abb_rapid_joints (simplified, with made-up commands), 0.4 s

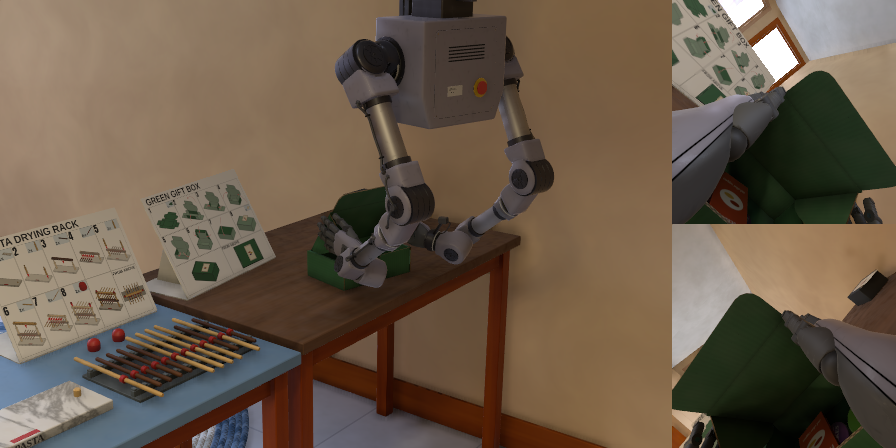R joints -33 0 85 152 -53 -73, 267 -52 956, 51 86 9, 84 -51 18, 30, tips 56 104 75, 30 143 97, 5 154 101, -20 146 95, -44 119 88. L joints -34 -2 85 152 -53 -74, 266 45 957, 52 -85 9, -83 -53 -18, 29, tips 55 -104 74, 30 -143 98, 5 -153 102, -20 -145 97, -44 -120 87. Torso joints 624. Base. Camera -1650 1648 1707, 75 -60 -28, -62 -78 0
T_ROB_R: MoveAbsJ [-33.3,-0.3,85.5,151.5,-52.8,-73.1], v10, fine, tool0;
T_ROB_R: g_MoveTo 29.5;
T_ROB_R: Set_thumb [55.8,103.8,74.5];
T_ROB_R: Set_index [30.3,142.8,96.5];
T_ROB_R: Set_middle [5.0,153.9,101.3];
T_ROB_R: Set_ring [-20.3,146.4,95.0];
T_ROB_R: Set_little [-43.7,119.4,88.2];
T_ROB_L: MoveAbsJ [-33.7,-1.8,85.3,151.7,-52.8,-74.5], v10, fine, tool0;
T_ROB_L: g_MoveTo 29.3;
T_ROB_L: Set_thumb [55.4,-103.6,74.4];
T_ROB_L: Set_index [30.2,-142.9,97.6];
T_ROB_L: Set_middle [5.0,-153.0,102.2];
T_ROB_L: Set_ring [-20.2,-145.5,96.5];
T_ROB_L: Set_little [-43.8,-119.9,87.5];
Set_torso [623.5];
Set_base [0.0,0.0,0.0];

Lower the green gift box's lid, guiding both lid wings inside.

T_ROB_R: MoveAbsJ [-37.6,4.9,95.6,136.1,-46.3,-51.8], v200, fine, tool0;
T_ROB_R: g_MoveTo 26.8;
T_ROB_R: Set_thumb [55.8,103.6,74.7];
T_ROB_R: Set_index [29.4,138.5,101.8];
T_ROB_R: Set_middle [5.0,152.8,102.6];
T_ROB_R: Set_ring [-19.3,141.8,100.9];
T_ROB_R: Set_little [-43.6,120.0,88.1];
T_ROB_L: MoveAbsJ [-38.0,3.4,96.2,134.8,-45.8,-51.6], v200, fine, tool0;
T_ROB_L: g_MoveTo 26.3;
T_ROB_L: Set_thumb [55.4,-103.9,74.7];
T_ROB_L: Set_index [29.2,-137.9,102.5];
T_ROB_L: Set_ring [-19.2,-141.5,100.4];
T_ROB_L: Set_little [-43.2,-117.8,89.7];
